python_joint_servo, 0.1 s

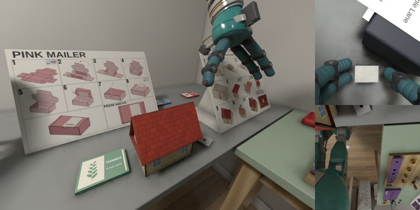R joints 85 85 -69 116 -60 103 -39, 303 -302 996, -49 1 -87, 1 -100 -1, 126, tips 0 -102 126, 12 102 129, -12 102 129. L joints 89 48 -89 67 -97 87 70, 559 303 837, -9 34 -93, 87 49 9, 46, tips 0 32 146, 12 -31 147, -12 -31 147. Torso joints 467. Base. Head -27 25. Camera 189 -42 1048, 81 -41 -42, -45 -89 0
right.servo_j([1.490, 1.482, -1.210, 2.018, -1.042, 1.795, -0.675])
right.gripper.move(0.126)
right.move_thumb(0.000, -0.102, 0.126)
right.move_index(0.012, 0.102, 0.129)
right.move_middle(-0.012, 0.102, 0.129)
left.servo_j([1.560, 0.831, -1.546, 1.163, -1.694, 1.527, 1.224])
left.gripper.move(0.046)
left.move_thumb(0.000, 0.032, 0.146)
left.move_index(0.012, -0.031, 0.147)
left.move_middle(-0.012, -0.031, 0.147)
torso.move(0.467)
base.move(0.000, 0.000, 0.000)
head.move(-0.472, 0.437)

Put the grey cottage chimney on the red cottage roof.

right.servo_j([1.426, 1.653, -1.195, 2.098, -1.047, 1.790, -0.783])
right.move_thumb(0.000, -0.103, 0.126)
left.servo_j([1.561, 0.831, -1.546, 1.164, -1.694, 1.527, 1.224])
head.move(-0.470, 0.437)
